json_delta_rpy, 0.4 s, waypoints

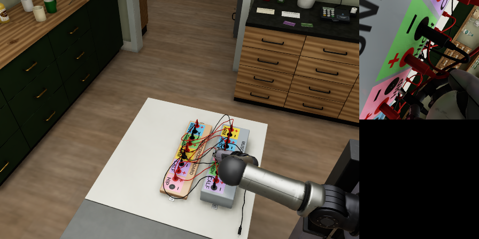R -276 -521 112, -87 -23 -44, 31 -94 -12, 0, tips 15 30 90, 15 47 92, 5 38 53, -8 36 47. Base. Camera 646 -417 1185, -68 -22 -69, -32 95 1

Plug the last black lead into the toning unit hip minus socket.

{"arm": {"position": {"x": -0.1, "y": 0.6, "z": 0.8}, "rotation": {"roll": -0.5, "pitch": 0.0, "yaw": -0.5}, "thumb": {"thumb_x": 4.3, "thumb_y": 24.8, "thumb_z": -18.3}, "index": {"index_x": 6.2, "index_y": -23.1, "index_z": -19.9}, "middle": {"middle_x": 0.0, "middle_y": 0.1, "middle_z": 0.0}, "ring": {"ring_x": 0.0, "ring_y": -0.9, "ring_z": 0.8}}, "base": {"forward": 0.2, "left": 0.0, "turn_left": 0.0}}
